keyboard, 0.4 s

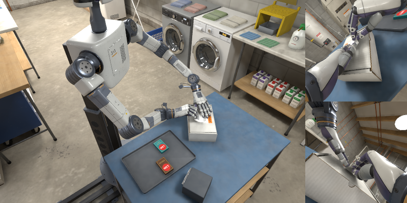R 220 951 885, 83 56 -6, 56 -82 9, 0, tips 15 41 124, 21 53 125, 4 51 125, -12 47 121, -28 49 109. L 254 1015 972, 2 98 -21, -30 20 93, 32, tips 56 -104 74, 27 -146 94, 5 -156 99, -17 -147 95, -40 -123 85. Base. Camera 1860, -3 68 73, 100 5 0

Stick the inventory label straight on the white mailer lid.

L> f3 s1 x4 thumb -1 0 0 index -1 1 1 middle 0 1 2 ring -1 1 0
